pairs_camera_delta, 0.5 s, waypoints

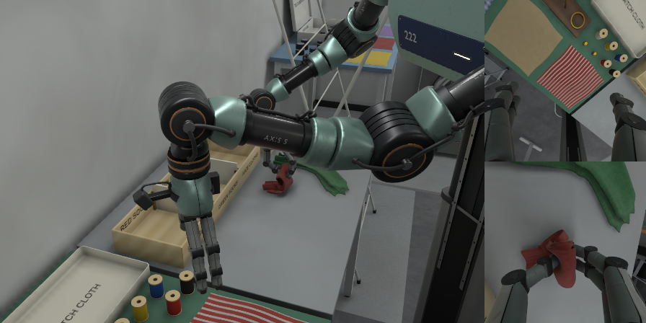R 128 34 1437, 31 88 37, 87 -10 -48, 13, tips 0 -14 144, 12 15 146, -12 17 146. L -73 140 740, 1 87 50, -34 -46 82, 126, tips 0 75 145, 12 -74 147, -12 -74 147. Base. Camera 800, -1 -87 -50

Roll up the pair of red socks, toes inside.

R: position x=-4 y=+5 z=+2 rotation rx=-7.7 ry=+9.0 rz=-15.3 grip=-13 thumb thumb_x=+0 thumb_y=+5 thumb_z=-2 index index_x=+0 index_y=-6 index_z=-2 middle middle_x=+0 middle_y=-6 middle_z=-2 | L: position x=+0 y=+0 z=+0 | base forward=+0 left=+0 turn_left=+0.0
